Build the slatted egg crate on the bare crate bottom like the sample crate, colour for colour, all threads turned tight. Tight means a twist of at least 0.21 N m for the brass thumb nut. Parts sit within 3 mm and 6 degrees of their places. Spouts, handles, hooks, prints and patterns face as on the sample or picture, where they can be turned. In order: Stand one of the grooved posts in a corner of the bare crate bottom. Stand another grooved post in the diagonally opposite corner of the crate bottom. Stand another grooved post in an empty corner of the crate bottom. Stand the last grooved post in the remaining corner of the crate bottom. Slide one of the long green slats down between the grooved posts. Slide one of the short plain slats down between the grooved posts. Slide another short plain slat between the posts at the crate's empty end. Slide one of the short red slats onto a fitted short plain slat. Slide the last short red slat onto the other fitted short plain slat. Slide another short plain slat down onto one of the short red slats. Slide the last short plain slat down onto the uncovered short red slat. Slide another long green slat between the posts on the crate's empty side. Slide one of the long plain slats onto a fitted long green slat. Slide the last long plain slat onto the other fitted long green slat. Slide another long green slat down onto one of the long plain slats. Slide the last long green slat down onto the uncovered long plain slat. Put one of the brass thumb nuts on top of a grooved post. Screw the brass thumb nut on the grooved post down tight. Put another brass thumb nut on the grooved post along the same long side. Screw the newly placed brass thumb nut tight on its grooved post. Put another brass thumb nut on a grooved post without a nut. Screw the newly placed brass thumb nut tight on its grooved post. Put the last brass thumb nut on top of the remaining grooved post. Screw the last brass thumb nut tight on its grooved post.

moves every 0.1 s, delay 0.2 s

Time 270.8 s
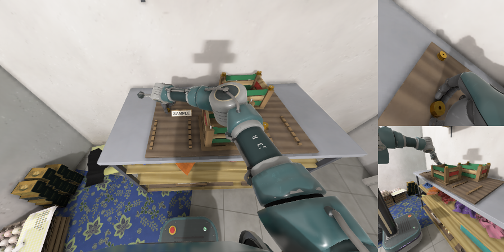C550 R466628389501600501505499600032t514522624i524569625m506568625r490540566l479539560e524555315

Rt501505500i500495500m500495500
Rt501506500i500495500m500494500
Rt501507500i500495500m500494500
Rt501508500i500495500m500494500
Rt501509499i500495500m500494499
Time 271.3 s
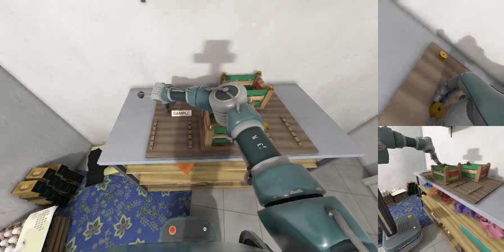C550 R466628390501600500505500600024t514523625i524561625m506561626r490540566l479539560e524555315

R499503501t501505499i500495500m500499499
R499501500t501509499i500499500m500497499
R499496500t501514497i499498499m500495498r500500499l500500499
R499489500500499500500t502520495i498495497m500492497r500500497l500500497
R500476500500493500500t502519495i498492497m499490496l501500497
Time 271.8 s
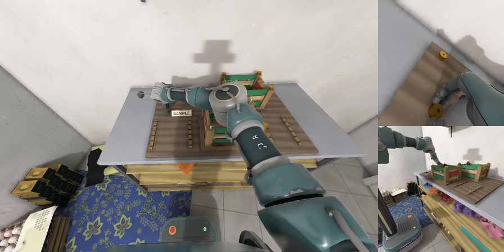C551 R466628389501600500505500600020t515525625i524559626m506560626r490540566l479539559e524555315

R502467497501484500500m499490495r500500497
R507463492501474500500t501517495r500500497l501501498e552473502
R511464487500466500500l501500498e561476498
R515467482499463500500r500500497l500500498e563485495
R518472479499462500500r500500497l500500498e561492492
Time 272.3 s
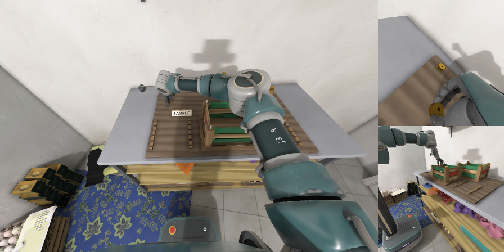C551 R469611386501600501469500595018t515526625i524559626m506560626r491540561l479540555e540544316

R519477477500461500500
R520480477500461500500t500517496m500491496r500501498l500501498
R520483476499461500500
R520485475499461500500
R521487475499462500500r499501499l500501499
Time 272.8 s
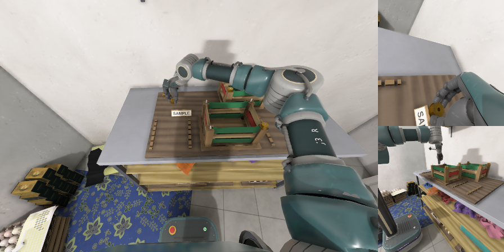C551 R480599375502600501415501552018t515526625i524559626m506560626r491541558l479540552e561544312

R521489475499462500500
R521491475499461500500e518510494
R521492474499461500500r500501499l500501499e515506495
R522493474498461500500e512504495
R522493473498461500500
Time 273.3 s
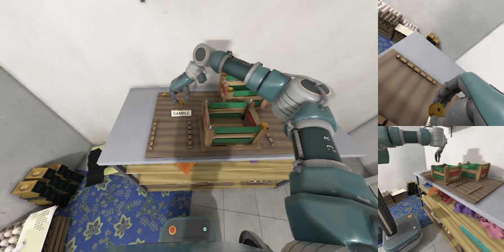C551 R492592362501600501401502484018t514526625i524559626m507560626r490542557l478542552e567548310

R522494473499461500500
R523495473499462499500
R524496472499462499500e512500496
R524497471499461499500e513497494
R525498470499461499500
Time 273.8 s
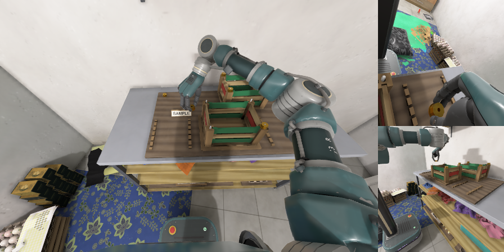C551 R505589348501600501435501424018t514526625i524559626m507560626r490542556l478542551e568549310

R525499469499462499500
R524500471499465499500
R522502474498470499500
R517506479498477499500e521453485
R511507485499484499500e518453486
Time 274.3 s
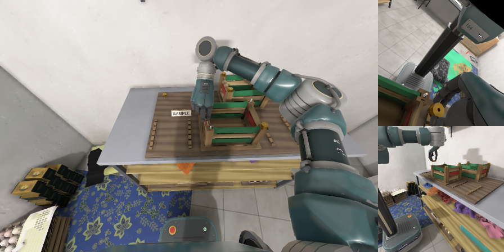C551 R518588333500600501495501400018t514526625i524559626m507560626r490542556l478542551e573548308

R506504492500491499500e516477488
Re513499493
hold
hold
hold
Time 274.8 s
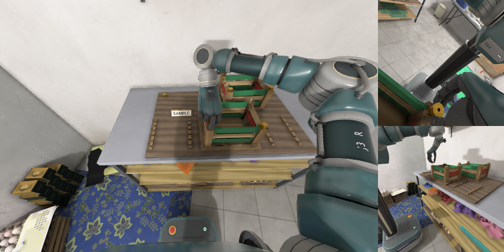C551 R522590329501600500511500401018t514526625i524559626m507560626r490542556l478542551e574535306

hold
R499500498
R500501498
hold
hold
hold
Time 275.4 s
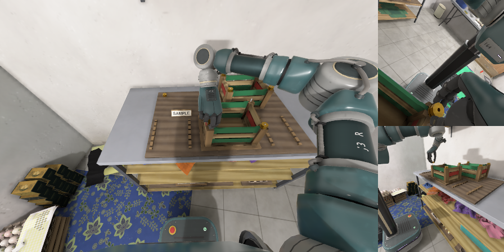C550 R522590329501600500511500401018t514526625i524559626m507560626r490542556l478542551e574535306

R498497499501500500500e513496492
R498494498502500499500e513491491
R498494497503500499500e514490490
R499497498504500499500e515492490
R499499499e515497491
Re513500493
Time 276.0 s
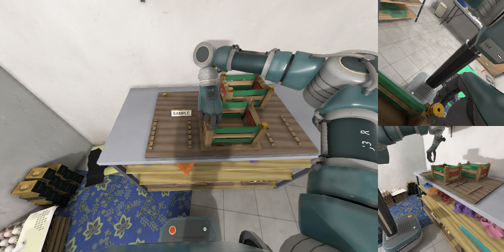C550 R522587329502600504511503401018t514526625i524559626m507560626r490542556l478542551e574530305

hold
hold
R499503499501500499500
R500506499502500499500
R500506499502500499500
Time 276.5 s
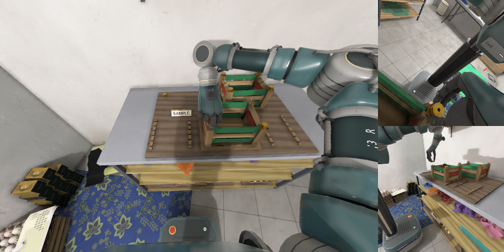C550 R522587329503600505511505401018t514526625i524559626m507560626r490542556l478542551e574529305

R499505499
R499506499
R499507499
hold
R498502500
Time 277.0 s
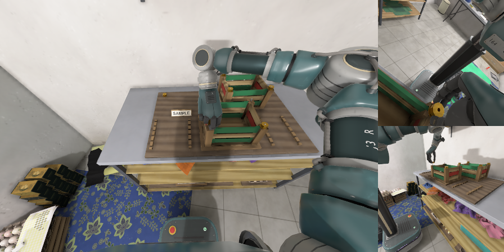C550 R523591328504600507511507401018t514526625i524559626m507560626r490542556l478542551e575531305

hold
hold
R499505501496500501500t501513497i499494498m499493498r500501500
R500507502493500503500t500505499i500498499m500498499
R500508502494500502500t500501500i500499500m500500501r500499500
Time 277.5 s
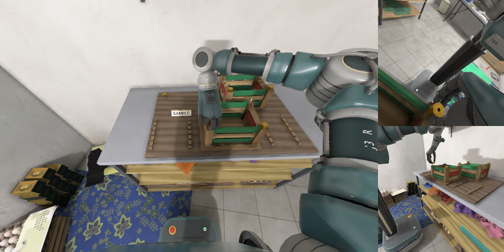C550 R522591329504600507511506401018t514526625i524558625m507559626r490542556l478542551e574532305

R499509501t500501500i499500500m501500500r500499500
Ri499500500m500500501
R499508500500502500500i500499500
R499505500500508500500t501507498m500498499r500499510l501497509
R498500499501516500500t501510498i500496499m500497498r500499509l501497508e522500488
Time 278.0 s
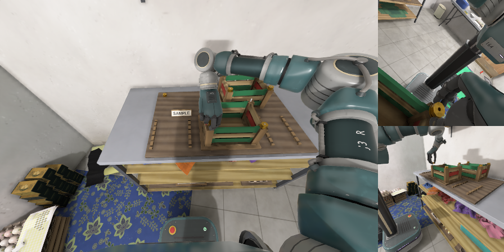C550 R523593329501600500511500401021t514524625i523560626m507561626r490542556l478542551e574534306

R498499497501526500500t501512497i499494498m500496498r500500504l501499504
R498499497500535500500t501511498i499493498r500500497l500500498
R499500498499542500500i499494498m499497499r500500497e539503474
R499500498500547500500t500503499r500500497l500500498
R498499498500550500500i499500500m500499500r500500497l501501498e546502462
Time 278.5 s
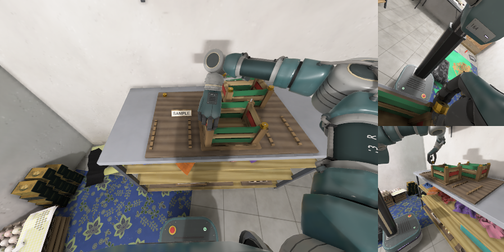C550 R522593328501600500466500406005t515536623i523555625m506556624r490541562l479540556e584534300

R497499497500551501500t500499501i500502501
R496499498500551501500t500498501m500501501r499501499l500501499e542500456
R497500498500550500500t500498501r499501501
R496499499501549500500r500500502l500500502
R496500499501547500500r500500503l500499502
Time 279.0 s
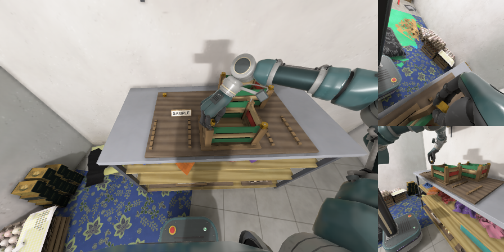C550 R522593328500600499404500471005t515536623i523554625m506556625r490541559l479541554e601532284

R496500499500542501500t500499500i501505500m500503500l500499503e521495466
R496500500500537501500r500500502
R496500501500535500500r500499502
R497501500500534500500t500499501i500497501m500497500l501500501e511504482
R498501500500534499500t500502500i499495500r500500501e514516486
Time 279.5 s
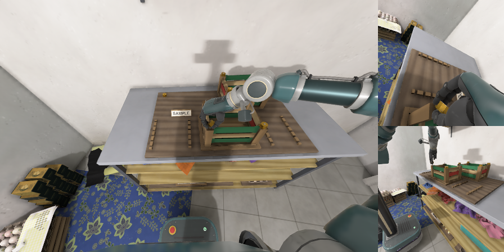C550 R521593328499600501412499547010t515534623i524559625m506560625r490541562l478540557e605525274

R499501501500535499500i499494499m500495499r500501499l501500499e513525492
R499501501500538499500i500497499m500498499r500501498e508525499
R498501501500543500500t500501500i500499500
R497501500500547500500
R497501500499549499500r500500501l500500501
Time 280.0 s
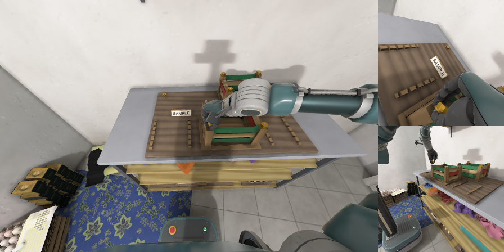C550 R521593329500600501460499592007t515534624i524555625m506557625r490541562l479540556e602529281

R497501500499550499500t500499500m500499500
R498501501499551499500e472489522
R499501501499551499500r500500501l500500501
R499500501499548499500e479494513
R499501500499543500500r500499501e483486505
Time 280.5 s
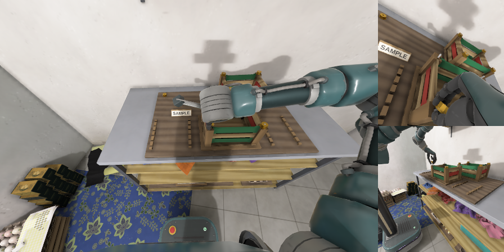C550 R520593329501600501548499588008t515533624i524555625m506557625r490541563l479540557e581523299

R500501500499537500500e486478498
R500500500500529500500r500500501
R499500500500522500500i500505500m500504500l500500501e503493495
R499501500499514500500i500499500m501500500
R499500500500506500500i500505500m500504500
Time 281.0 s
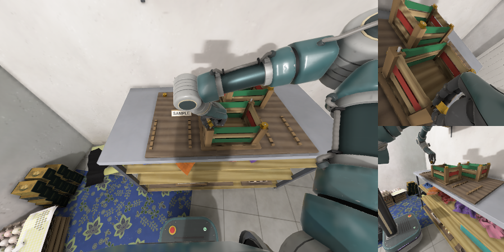C550 R521593330501600501593499538008t515533624i524555625m506556625r490540564l479540558e567516303

Rr500500501l500499501
Rm500503500
hold
hold
hold
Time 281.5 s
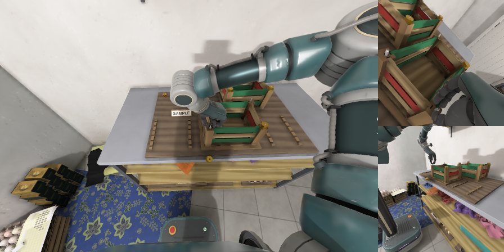C550 R521593330501600501596499529013t515533624i524560625m506561625r490541565l478539559e566515303

hold
hold
hold
hold
hold
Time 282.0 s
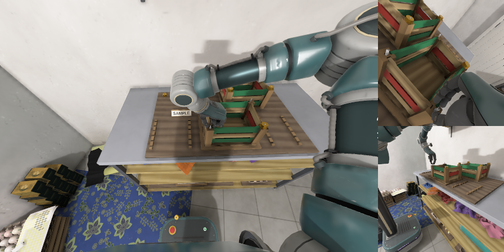C550 R521593330501600500596499529013t515533624i524561625m506561625r490541566l478539560e566515303

hold
R498502497t500494500i500506500m500506500
R498504494500499499500t500491500i500509500m500509500
R498503495500493499500e520498491
R498500498500484500500m500504500e525497487
R498499499500474500500
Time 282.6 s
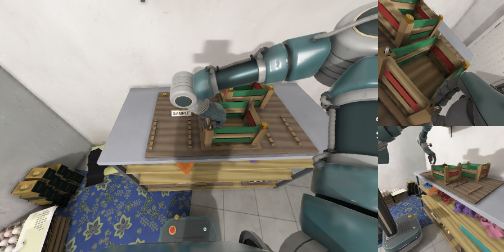C550 R521594328501600500595499531025t515527624i524567625m506567625r490541566l478539560e566515303

R499500499500466500500
R499500499501458499500e549503474
R499500499501452499500e557505466
R499499499501450500500
R499500500501450500500e568519453
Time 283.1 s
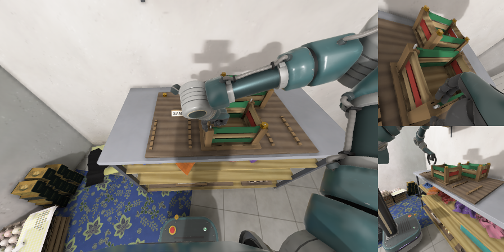C550 R521593328502600501560498580031t515524624i524569625m506570625r490541566l478539560e578514296

R499500501501450500500
R498499502501451501500e559527447
R498500502501455501500
R498500501501459501500
R498501501500462501500
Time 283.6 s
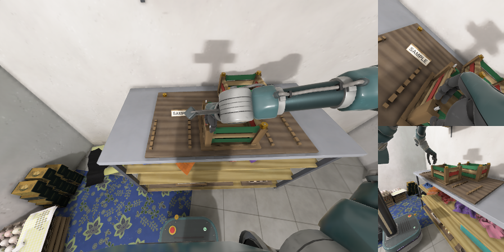C550 R521593329501600502473498596031t515524624i524569625m506570625r490541566l478539560e601521279

R497500501500464501500
R497500500500466501500
R498501499500466500500e517532487
R498501498500464500500e515541493
R499502497500462500500e509540499
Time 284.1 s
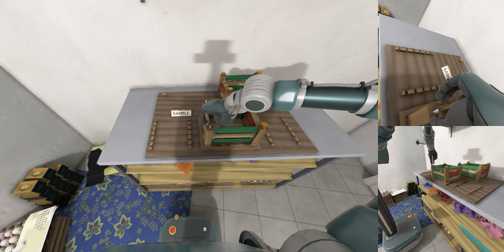C550 R520593329499600501418498557031t515524624i524569625m506570625r490541566l478539560e606528275

R499501498500459499500
R499501499500454499500
R498501499500450499500
R498502499500449500500
R498501500500449500500e479506524
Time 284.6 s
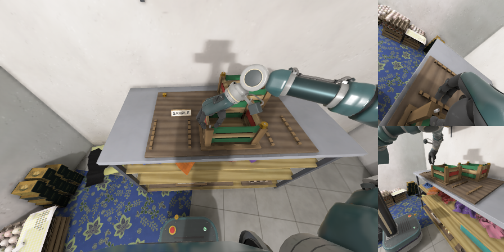C550 R521593328500600499401500484031t515524624i524570625m506570625r490541566l478539560e601539286

R499501500501449499500
R499501499501449499500e475501522
R499502499500449499500e474495519
R498502500500451499500
R498501500501453499500e481496511
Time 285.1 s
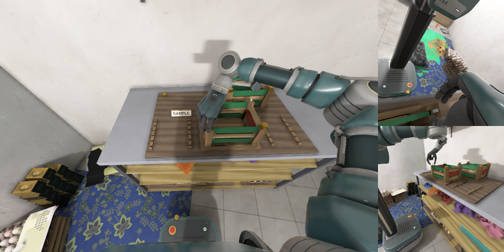C550 R521594328500600499455499411031t515524624i524570625m506570625r490541566l478539560e583540301

R499501500501458499500e485485506
R499501499501464499500e490477501
R498501499501472499500e496480498
R498501499501479500500e501485496
R499501500500487500500
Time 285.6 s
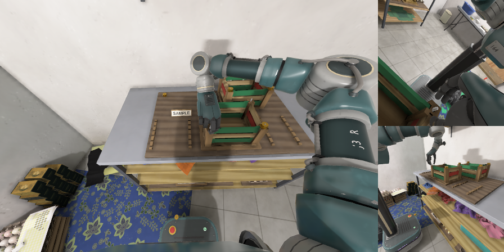C550 R521594328501600500530499405031t515524624i524570625m506570625r490541566l478539560e570531307

Re511496494
hold
hold
hold
R499500501t500504500i500495500m500495500
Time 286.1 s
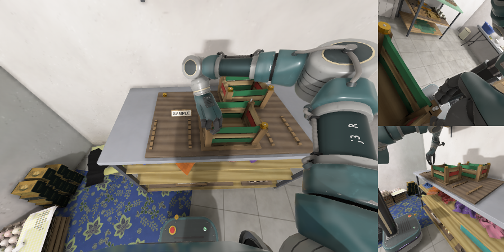C550 R521594328501600500545499411031t515524624i524570625m506570625r490541566l478539560e567528308

R500500502
Ri500495500m500495500
R500501500501501500500t500503500i500495500m500495500
R499501500501507500500t500503500
R499500499500514500500
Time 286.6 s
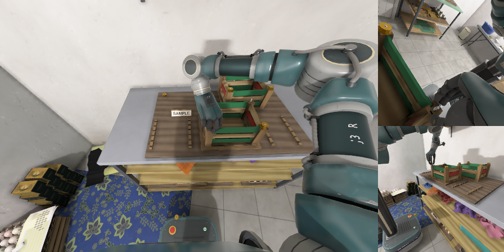C550 R522594329501600500544500410021t515528624i524564625m506564625r490541566l478539560e567528307

R499500499500521500500t500503500
R499500500500528500500t500501500i500499500m500499500e526503488
R499501500500535500500t501508498i499495498m500495498r500500499l501501499
R499500499500541500500t500501500i500499500m500499500r500500501l501500500e536505482
R499500499500547500500t500506498i500497499m500497499r500500499l500500499e542503476
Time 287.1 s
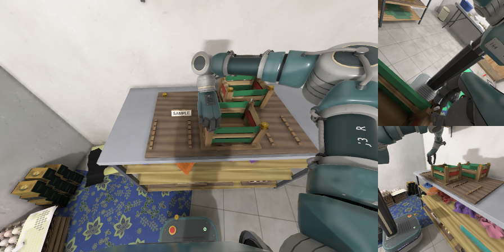C551 R522594329502600500502500400013t515532624i523560625m506560625r490541565l478539559e574529305

R499500499500550500500t499498501i501503501m500503501r500500501l500500501
R499501499500551501500m500502501e547503466
R499501499500552501500
R498500499500552501500e545502458
R498500498500552500500
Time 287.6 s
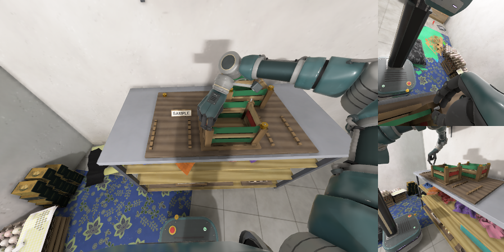C550 R522595329501600499421500438013t515533624i524561625m507561625r490541566l479539560e591529293

R498500498501552500500
R498500498501550501500
R498499499500544501500
R497499500500537501500
R496500500500534500500
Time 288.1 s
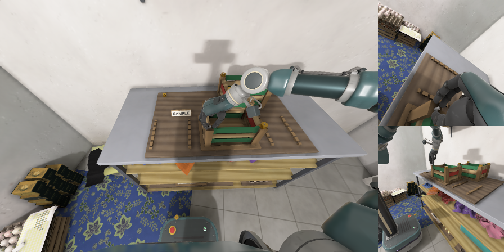C550 R521594329499600500403499525013t515533624i524561625m507561626r490541566l479539560e603525277

R497501500500533499500e512500480
R498501500500532499500e515514484
R499501501500531500500e517524488
R500501501500534500500e514527493
R500502500500540499500e510528500
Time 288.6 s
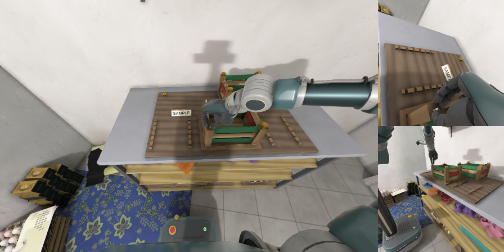C550 R521594329500600501434499575013t515533624i524561625m507561626r490541566l479539560e604522275

R498502499500545499500
R497501498500549499500
R497501498499551499500
R497501499499552500500
R498501499499552500500e471490521
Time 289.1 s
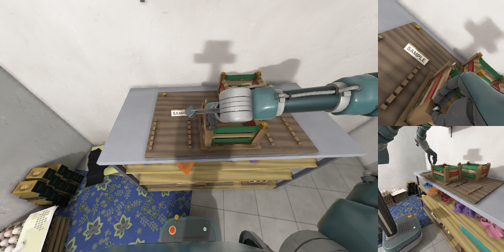C550 R521594329501600502511498599013t515533624i524561625m507561626r490541566l479539560e593523289

R499501499499550499500
R499501500499547499500e480497512
R499502500499541500500e488498506
R499501500499534500500e492491500
R499500499499526499500
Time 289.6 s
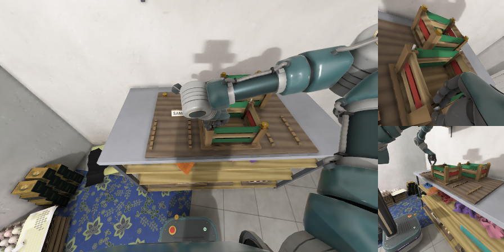C550 R522594329501600501584499555013t515533624i524561625m507561626r490541566l479539560e572519302

R498500499500518499500e504493495
R498501500500509500500
R499500500500503500500
hold
hold
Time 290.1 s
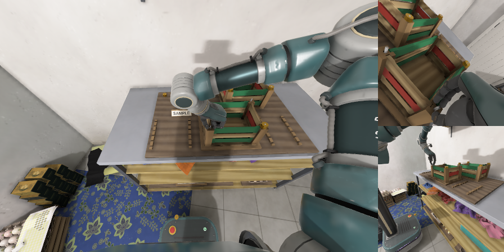C550 R522594329501600500596499529013t515533624i524561625m507561626r490541566l479539560e566516304

R497500498t500497500i500503500m500504500
R496500496500498500500t500491500i500509500m500509500
R497499496500491500500
R498499498500483500500
R499499499500472500500e533497482
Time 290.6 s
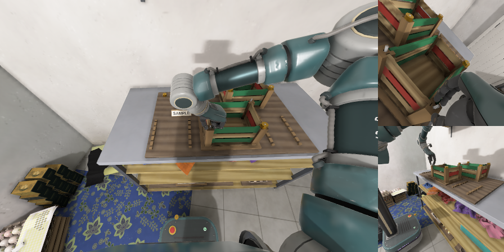C550 R521594328501600500594499534027t515526624i524568625m507568625r490541566l479539560e566515303

R499500499501462499500
R499500499501454499500
R499500499501449499500e560509464
R499500500501447500500
R498500500501447500500e569521449
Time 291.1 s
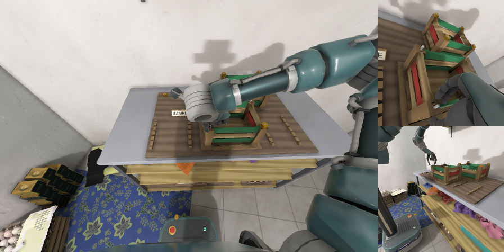C550 R521593328502600501547498588031t515524624i524570625m507570626r490541566l479539560e580514295

R499500501501449500500
R498499502501451501500e556527447
R498499502501457501500
R498500501501462501500
R497501500500465501500
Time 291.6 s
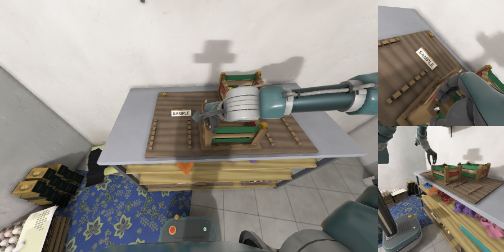C550 R521593329500600502459498591031t515524624i524570625m507570626r490541566l479539560e602522278

R497501500500466501500
R498500499500467500500e517523482
R498501499500467500500e517534488
R498501498500465500500e513540495
R499502498500461499500e508538501
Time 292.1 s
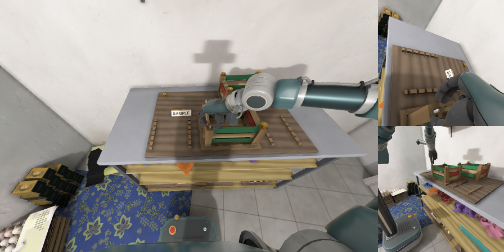C550 R520593328498600501413498549031t515524624i524570625m507570626r490541566l479539560e606529275

R499502498500457499500
R498501498500452499500
R498501499500448499500e485511522
R498501499500447500500
R499501500500447500500e477506525
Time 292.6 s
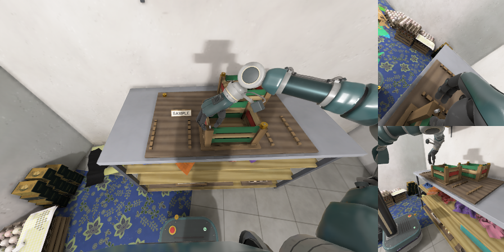C550 R521594328500600499405500470031t515524624i524570625m507570626r490541566l479539560e600540287

R499502500501446499500
R498501500501446499500e471496523
R498501499500448499500
R499501499501450498500e478495514
R500502499501456498500e485492508
